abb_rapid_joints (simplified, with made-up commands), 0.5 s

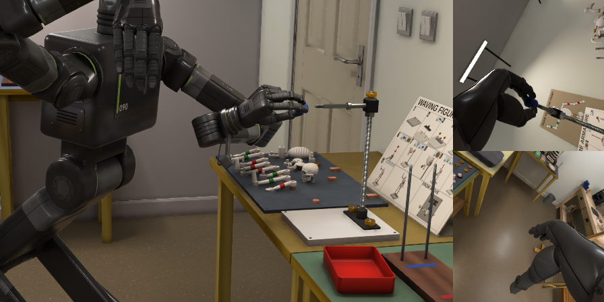R joints 157 67 -114 101 -102 115 -102, 407 -458 428, 0 0 -100, 50 -86 0, 96, tips 15 -12 123, 21 106 124, 4 106 125, -13 107 122, -28 104 102. L joints 61 23 -84 123 -60 -98 23, 489 80 289, 80 60 1, -42 56 -71, 12, tips 15 -34 123, 24 -61 125, 6 -61 125, -10 -42 56, -22 -42 51. Torso joints 230. Base. Camera 1025 -1501 617, -40 88 -25, 91 42 3
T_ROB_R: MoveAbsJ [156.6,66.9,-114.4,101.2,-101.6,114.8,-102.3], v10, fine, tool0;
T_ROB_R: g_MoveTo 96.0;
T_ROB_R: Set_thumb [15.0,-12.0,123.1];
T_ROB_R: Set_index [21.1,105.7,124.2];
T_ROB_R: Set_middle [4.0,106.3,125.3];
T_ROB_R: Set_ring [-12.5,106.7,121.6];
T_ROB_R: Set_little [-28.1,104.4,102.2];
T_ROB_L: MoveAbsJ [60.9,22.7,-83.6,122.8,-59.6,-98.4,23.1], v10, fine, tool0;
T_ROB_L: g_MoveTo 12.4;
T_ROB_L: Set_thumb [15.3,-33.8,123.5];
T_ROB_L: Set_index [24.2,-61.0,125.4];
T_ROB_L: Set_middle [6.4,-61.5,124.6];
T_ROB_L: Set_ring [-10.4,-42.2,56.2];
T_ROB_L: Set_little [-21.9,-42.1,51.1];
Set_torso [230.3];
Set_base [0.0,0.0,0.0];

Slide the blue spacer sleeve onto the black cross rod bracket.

T_ROB_R: MoveAbsJ [156.7,66.9,-114.4,101.1,-101.6,114.9,-102.4], v10, fine, tool0;
T_ROB_L: MoveAbsJ [62.2,24.0,-83.8,122.0,-59.1,-97.6,24.8], v30, fine, tool0;
T_ROB_L: g_MoveTo 0.0;
T_ROB_L: Set_thumb [16.7,-47.1,119.3];
T_ROB_L: Set_index [22.7,-53.2,123.0];
T_ROB_L: Set_middle [6.0,-54.3,121.8];
T_ROB_L: Set_ring [-10.5,-42.4,55.8];
T_ROB_L: Set_little [-21.5,-42.1,51.2];
Set_base [-0.1,-0.1,0.0];
